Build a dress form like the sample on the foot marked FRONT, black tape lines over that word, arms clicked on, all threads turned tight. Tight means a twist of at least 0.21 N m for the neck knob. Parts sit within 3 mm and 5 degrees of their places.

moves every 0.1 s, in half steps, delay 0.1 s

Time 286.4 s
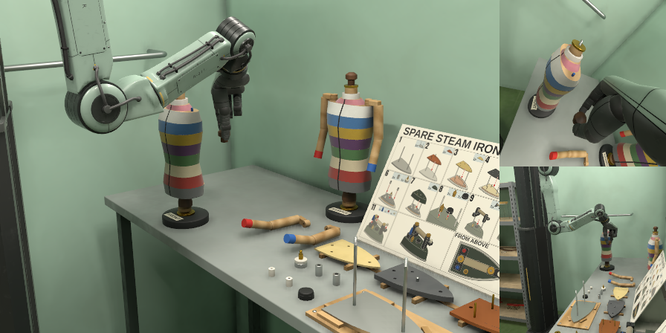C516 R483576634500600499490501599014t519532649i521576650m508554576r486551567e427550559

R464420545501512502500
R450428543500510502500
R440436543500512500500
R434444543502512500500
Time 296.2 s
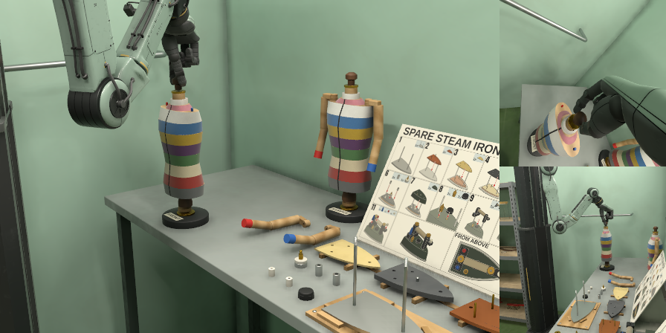C516 R455551652501600500512500599007t506537648i533571650m508554585r486550575e425550563

Rt513508498i492493497
Rt513509497i493491496
Rt512510497i495490497
hold
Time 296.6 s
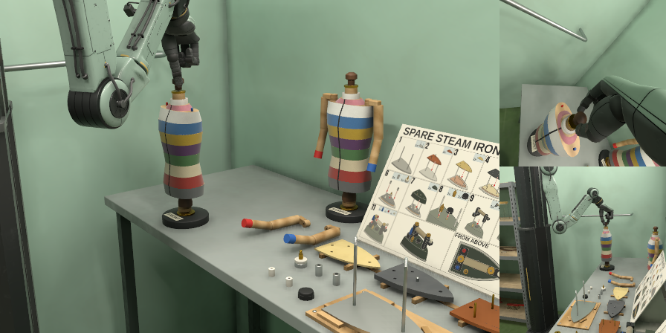C516 R455551652501600500512500599013t516532649i523575650m508554585r486550575e425550563

Rt503498500i498502500
Rt501495500i499505500
Rt499496500i501504500
Rt493498500i508501500
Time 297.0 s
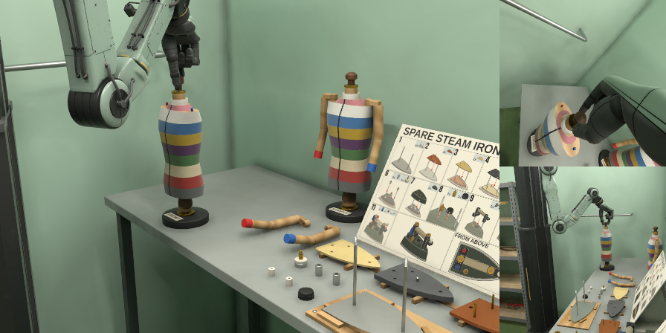C516 R455551651501600500512500599019t519529649i521580650m508554585r486550575e425550563

Rt486503500i514497500
Rt483508500i516492500
Rt488510500i511491500
Rt497510500i503491499
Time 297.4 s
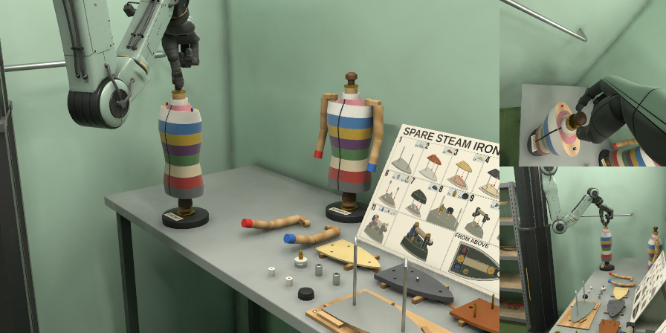C516 R455551651501600500512500599012t503533649i537575650m508554585r486550575e425550563

Rt505511499i496490497
Rt509511499i493488497
Rt510507500i494492498
R500500500t510506500
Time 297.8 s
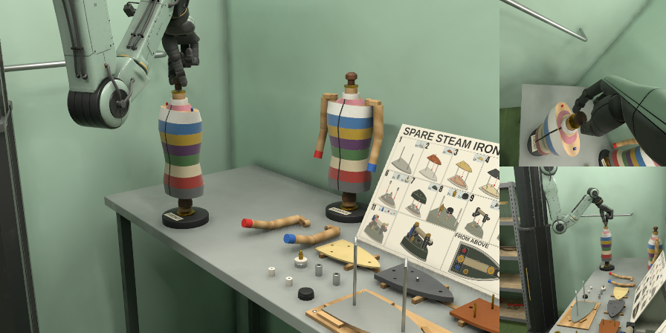C516 R455551651501600500512500599001t503540648i537568650m508554585r486550575e425550563

Rt511505499i494493497
Rt511506498i493494496
Rt512506498i492494496
Rt513508498i492493497
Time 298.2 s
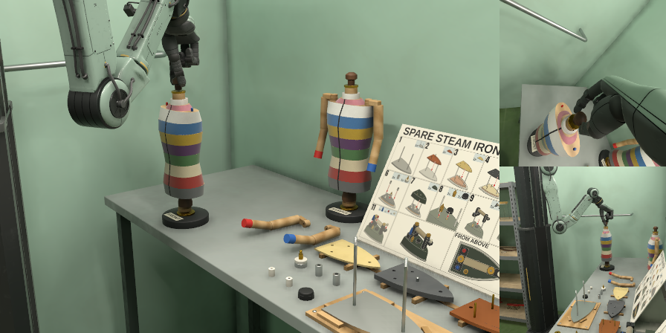C516 R455551652501600500512500599007t507536649i532571650m508554585r486550575e425550563

Rt513509498i493492497
Rt512510497i494491497
Rt510511497
Rt504499499i497501499
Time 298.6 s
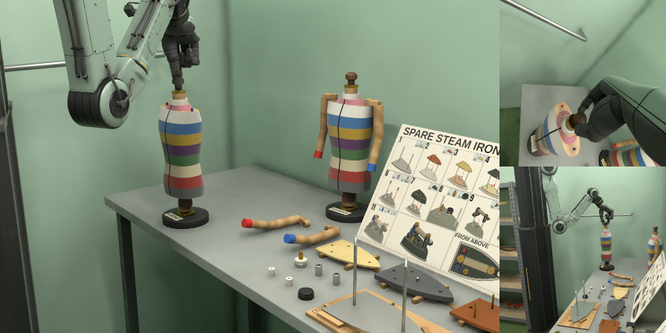C516 R455551652501600500512500599013t518532649i522576650m508554585r486550575e425550563

Rt501496500i499504500
Rt500496500i500504500
Rt496497500i505502500
Rt488501500i511499500
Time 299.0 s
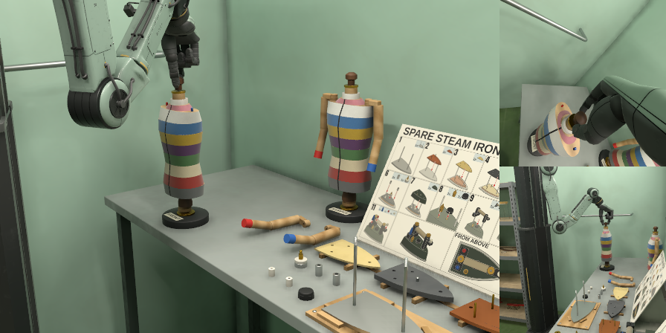C516 R455551651501600500512500599019t519529649i521579650m508554585r486550575e425550563

Rt483506500i515494500
Rt485509500i514491500
Rt493510499i507491499
Rt503511499i499490498
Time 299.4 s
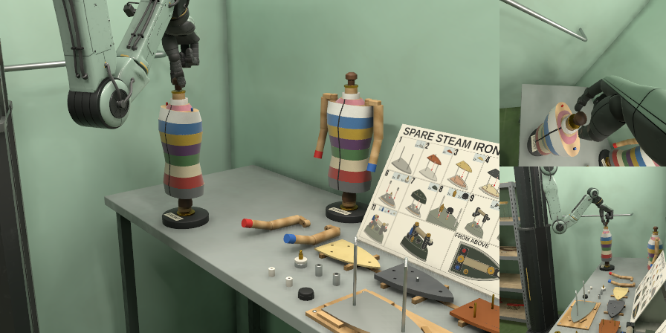C516 R455551651501600500512500599009t501535649i539573650m508554585r486550575e425550563

Rt509512499i494489497
Rt511507500i494492498
hold
Rt510505500i494493498
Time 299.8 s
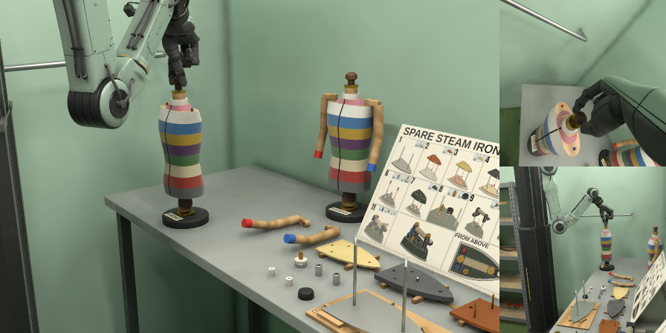C516 R455551651501600500512500599001t504540648i537568650m508554585r486550575e425550563

Rt510505499i493493497
Rt512506498i493494496
Rt513507497i493493496
Rt513508498i492492497
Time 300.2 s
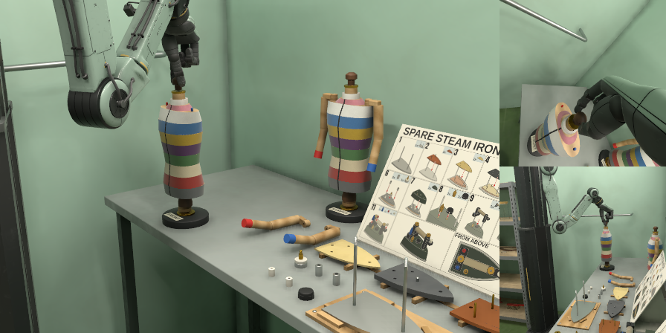C516 R455551652501600500512500599008t508536648i532572650m508554585r486550575e425550563

Rt513509497i493491497
Rt511511497i494490497
Rt505500500i496501500
Rt502498500i498503500
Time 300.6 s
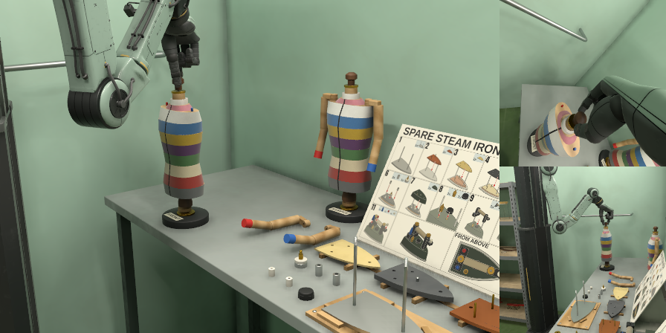C516 R455551652501600500512500599014t518532649i521576650m508554585r486550575e425550563

Rt501496500i500505500
Rt499497500i503503500
Rt492499500i509500500
Rt485504500i515495500
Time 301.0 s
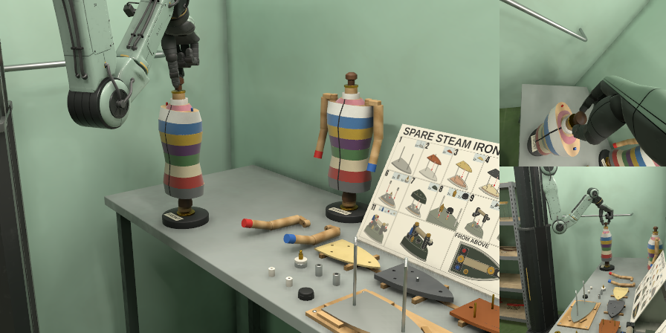C516 R455551651501600500512500599019t516528649i525580650m508554585r486550575e425550563

Rt483509500i515492500
R500500500t489510499i509491499
Rt499510499i501491498
Rt507511499i495489497
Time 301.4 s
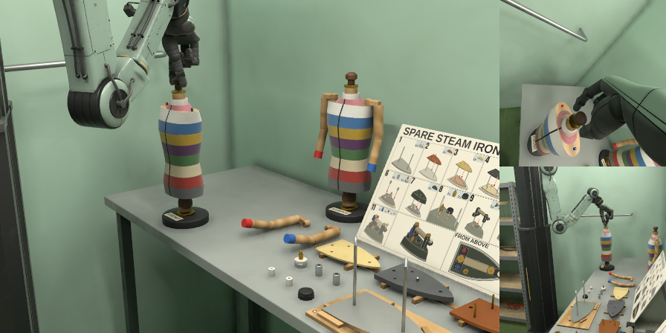C516 R455551651501600500512500599006t500537648i539571650m508554585r486550575e425550563

Rt509511499i493489497
Rt510506500i495492498
Ri495493498
Rt511505499i494494497
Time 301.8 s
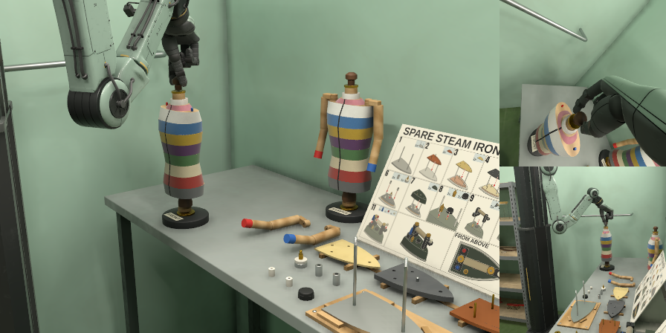C516 R455551651501600500512500599002t503540648i536568650m508554585r486550575e425550563

Rt512505499i493494497
Rt513506498i493494496
Rt513507498i492493497
Rt513509498i493492497
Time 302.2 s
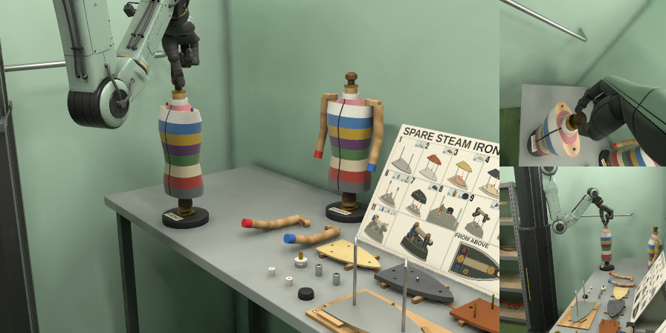C516 R455551652501600500512500599010t510534648i529574650m508554585r486550575e425550563

Rt512510497i494491497
Rt511511497
Rt504499500i497501500
Rt502496500i499504500
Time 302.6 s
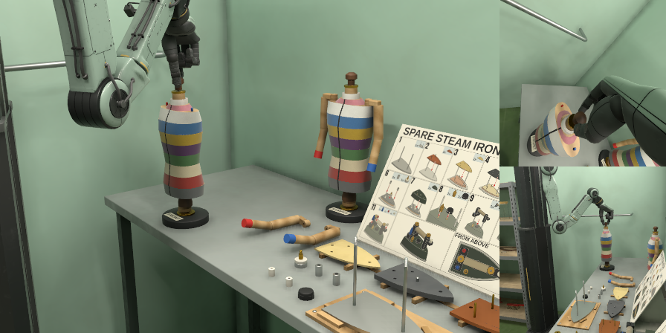C516 R455551652501600500512500599014t519532649i521576650m508554585r486550575e425550563

Rt500496500i501504500
Rt494498500i506502500
Rt487502500i512498500
Rt483507500i516493500
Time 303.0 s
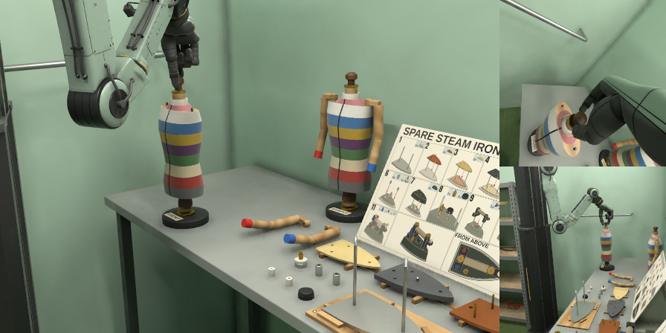C516 R455551651501600500512500599019t516528649i525580650m508554585r486550575e425550563

Rt486509500i513491500
R500500500t495510499i505491499
Rt504511499i497490498
Rt509512499i493489497
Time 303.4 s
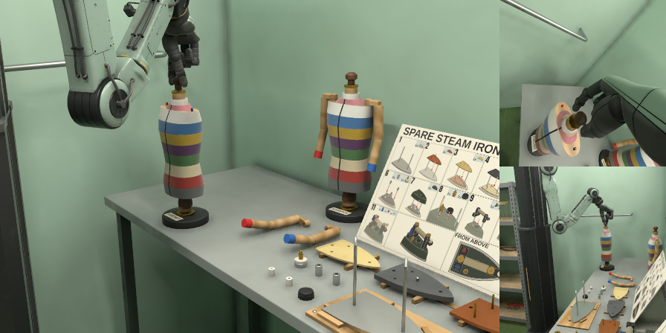C516 R455551651501600500512500599004t501539648i539569650m508554585r486550575e425550563

Rt510506500i494492498
Rt510506500
Rt510505499i494493497
Rt511506499i493494497
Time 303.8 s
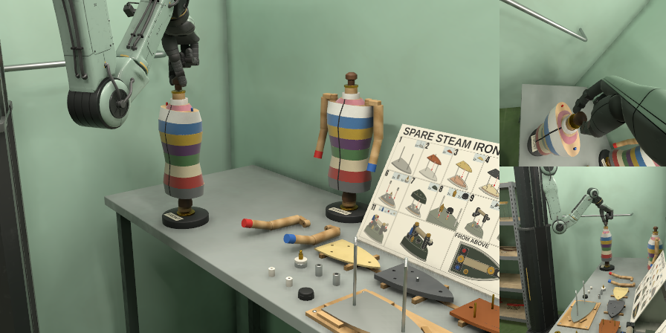C516 R455551651501600500512500599004t504539649i536569650m508554585r486550575e425550563

Rt512506498i492494496
Rt513507498i493493497
Rt513508497i493492496
Rt513510497i494491496
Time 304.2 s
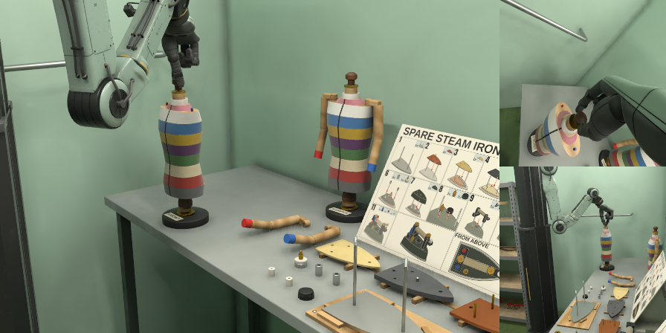C516 R455551652501600500512500599010t511534649i528574650m508554585r486550575e425550563

Ri495490497
Rt504499500i496501500
Rt502497500i498503500
Rt501495500i500504500
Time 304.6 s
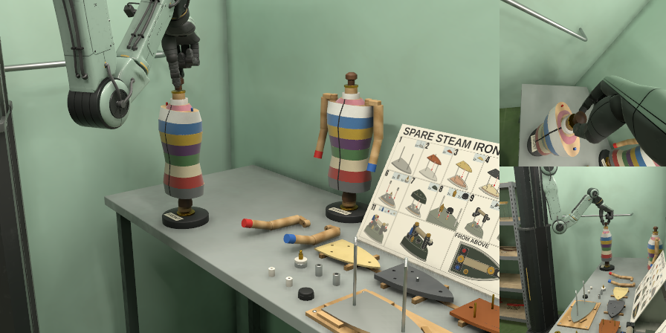C516 R455551651501600500512500599016t519531648i520578650m508554585r486550575e425550563

Rt497497500i504503500
Rt490500500i510500500
Rt484506500i515495500
Rt484509500i515491500
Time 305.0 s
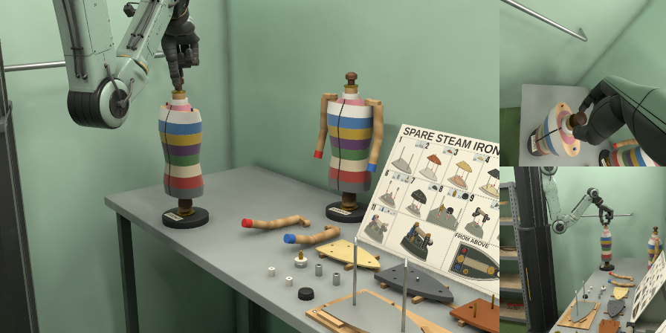C516 R455551651501600500512500599019t512529649i528579650m508554585r486550575e425550563

Rt491510500i508491500
Rt501510499i500490498
Rt508511499i494489497
Rt509510499i493489497
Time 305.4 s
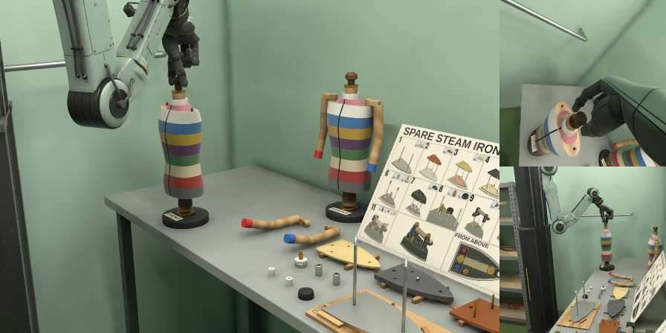C516 R455551651501600500512500599002t502540648i538568649m508554585r486550575e425550563

Rt510506500i495493498
Ri495493498
Rt511505499i494494497
Rt512506498i493494496
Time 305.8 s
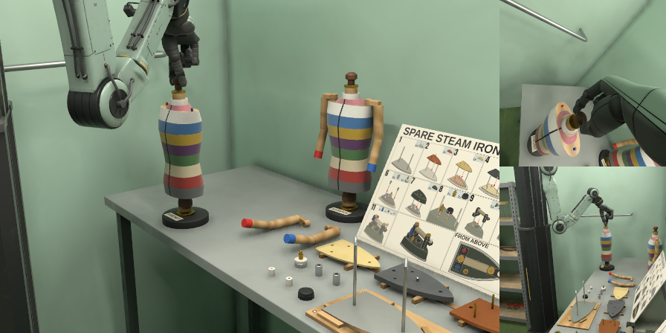C516 R455551652501600500512500599003t504539649i535569650m508554585r486550575e425550563

Rt513506498i492494496
Rt513508498i492493497
Rt513509498i493491497
Rt512510497i495490497
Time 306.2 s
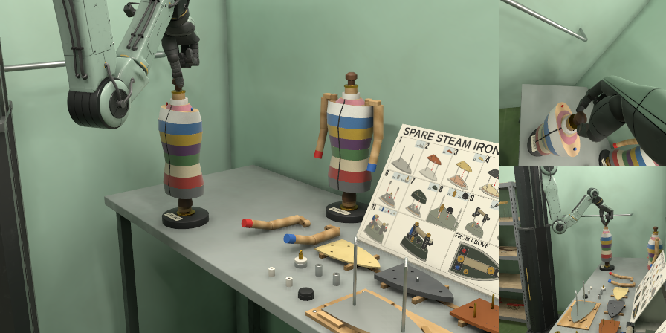C516 R455551652501600500512500599012t513533649i525575650m508554585r486550575e425550563

hold
Rt503498500i498502500
Rt501496500i499505500
Rt499496500i501505500
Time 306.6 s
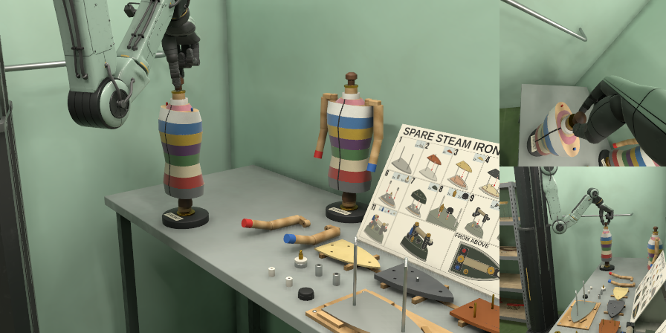C516 R455551651501600500512500599017t519530649i521578650m508554585r486550575e425550563

Rt493498500i507502500
Rt486503500i514497500
Rt483508500i516492500
Rt488510499i511490499
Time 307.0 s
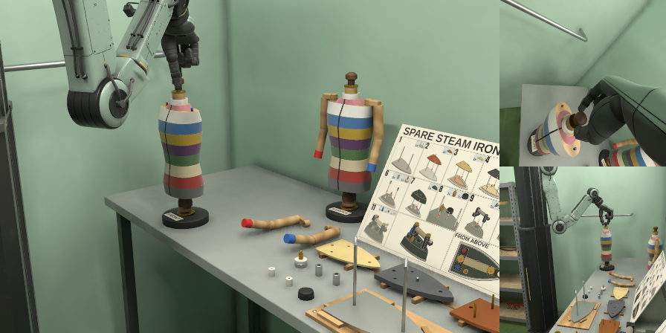C516 R455551651501600500512500599015t505531649i535577650m508554585r486550575e425550563

Rt497510500i503491499
Rt506511499i496490498
Rt509511499i493489497
Rt510506500i494492498
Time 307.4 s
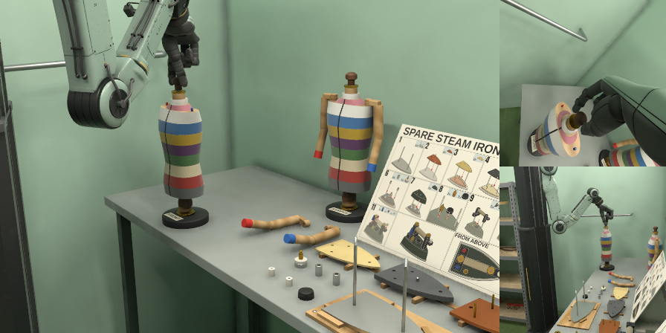C516 R455551651501600500512500599001t502540648i537568650m508554585r486550575e425550563

Rt510506500
Rt511505499i495493497
Rt512506499i494493497
Rt513506498i493494496
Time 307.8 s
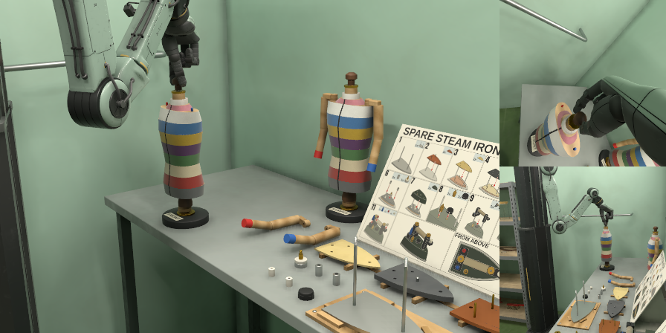C516 R455551652501600500512500599005t505538649i535570650m508554585r486550575e425550563

Rt513507498i492493497
Rt513509497i492492496
Rt512510497i493491497
Rt510511497
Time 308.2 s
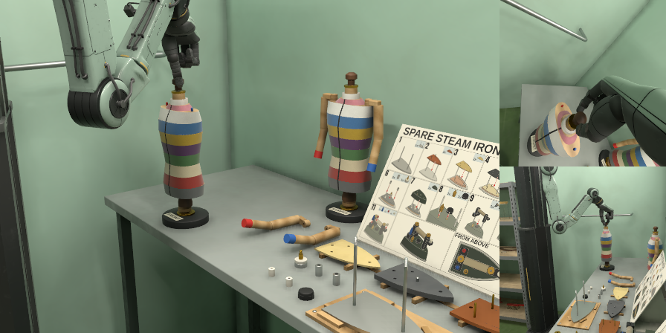C516 R455551652501600500512500599013t516532649i523575650m508554585r486550575e425550563

Rt504499500i497501500
Rt501496500i499504500
Rt500496500i500505500
Rt496497500i505503500
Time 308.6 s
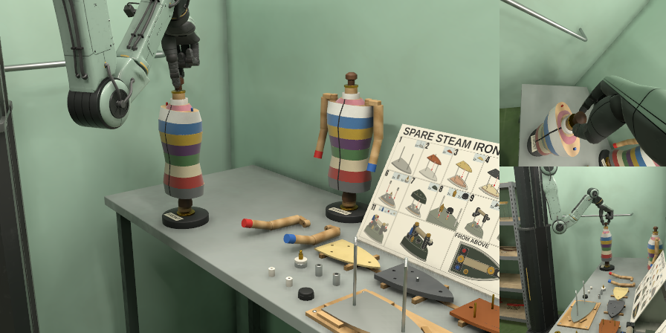C516 R455551651501600500512500599017t519530649i521578650m508554585r486550575e425550563

Rt489501500i512499500
Rt484506500i516493500
Rt485510500i514491500
Rt493510499i506491499
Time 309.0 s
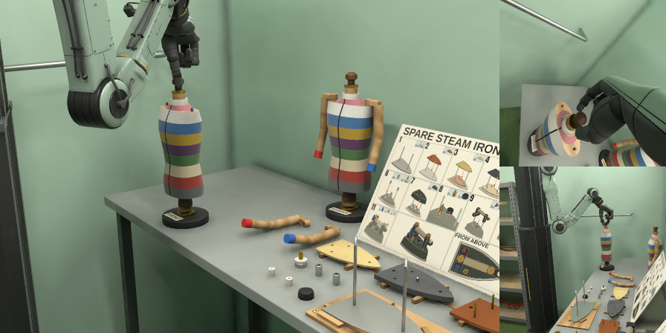C516 R455551651501600500512500599014t505531649i536576651m508554585r486550575e425550563

Rt502511499i498490498
Rt508511499i493488497
Rt510507500
Rt510506500i495493498
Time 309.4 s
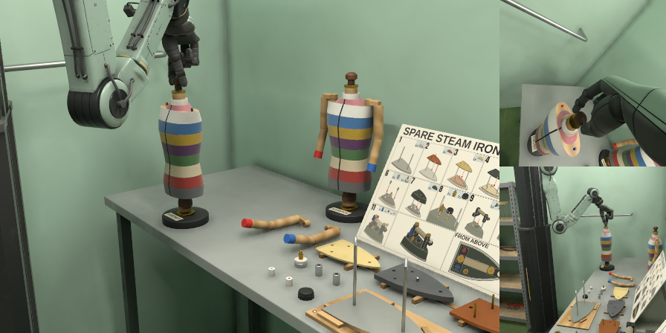C516 R455551651501600500512500599001t503541648i537567650m508554585r486550575e425550563

Rt510505499i494494497
R500502500t511505499i494494497
Rt512506498i493494496
Rt513507498i493493497
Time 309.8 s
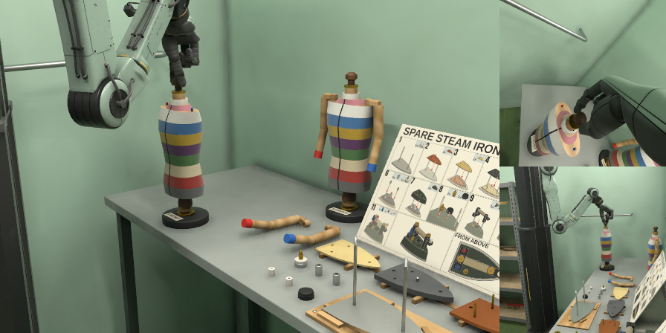C516 R455551652501600500512500599006t506537648i533571650m508554585r486550575e425550563

Rt513508498i492492497
Rt512509498i493491497
Rt511511497i495490497
Rt505500500i496501500
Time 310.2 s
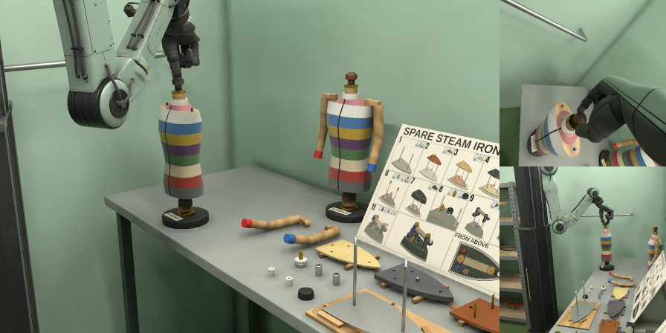C516 R455551652501600500512500599013t516532649i522575650m508554585r486550575e425550563

Rt503498500i498503500
Rt502496499i500505499
Rt499497499i503503499
Rt492499500i509501500
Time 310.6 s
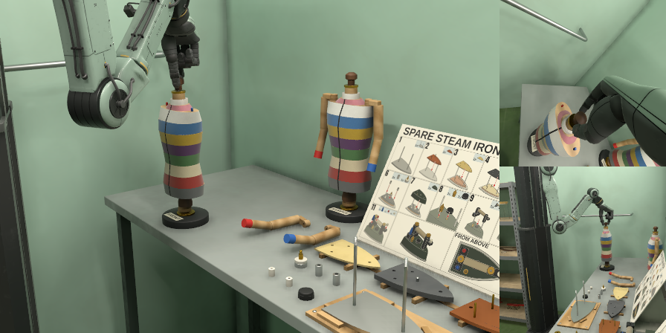C516 R455551651501600500512500599019t519529648i522580650m508554585r486550575e425550563

Rt485504500i514496500
Rt483509500i515492500
Rt489510500i510491500
Rt499510500i502491499
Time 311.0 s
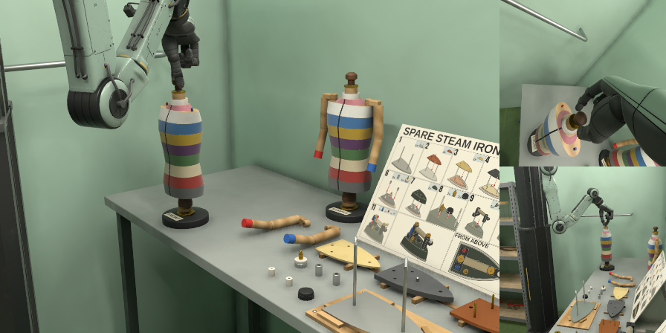C516 R455551651501600500512500599011t502534648i538574650m508554585r486550575e425550563

Rt507511500i495489498
Rt510511499i493488497
Rt510506500i495493498
Ri494493497
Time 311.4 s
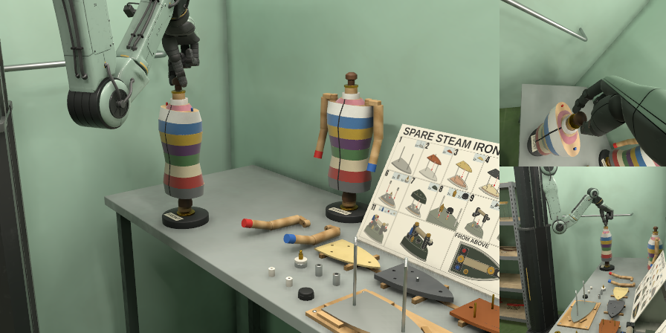C516 R455551651501600500512500599001t503540649i537568650m508554585r486550575e425550563

Rt511505499i494494497
Rt512506499i493494497
Rt513507498i493494497
Rt513508498i492493497
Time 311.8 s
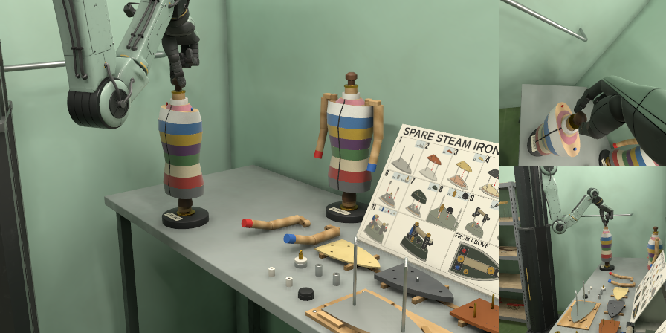C516 R455551652501600500512500599007t507536649i532571650m508554585r486550575e425550563

Rt513509497i493492497
Rt512510497i494491497
Rt510512497
Rt504499499i497502499
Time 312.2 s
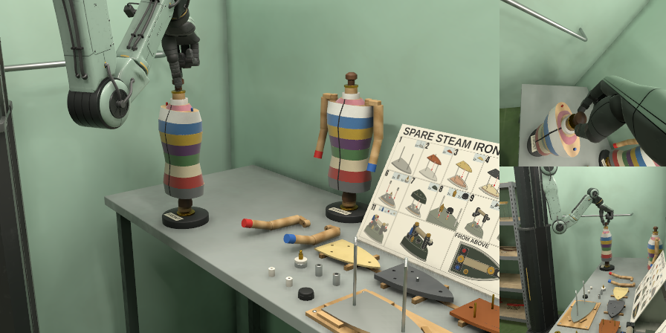C516 R455552652501600500512500599013t517532649i522575650m508554585r486550575e425550563

Rt502496499i499505499
Rt500496500i500505500
Rt495498500i506502500
Rt487502500i512497500
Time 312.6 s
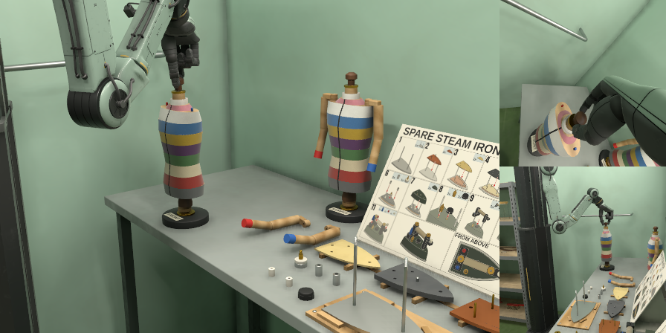C516 R455551651501600500512500599020t519528648i521580650m508554585r486550575e425550563

Rt483508500i516493500
Rt485509500i513491500
Rt495510500i505491500
Rt504511499i497490498
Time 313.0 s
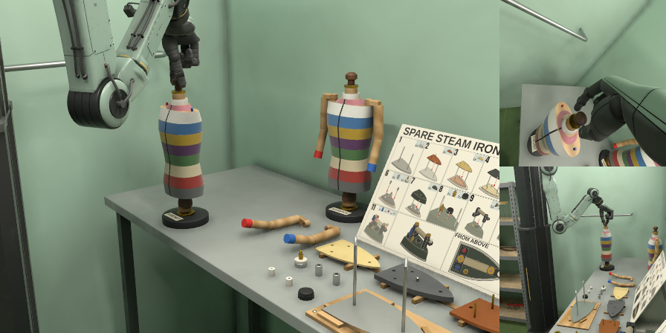C516 R455551652501600500512500599009t500535649i539572650m508554585r486550575e425550563

Rt510512499i493488497
Rt510507500i494492498
Rt510506500
Rt511505499i495493497
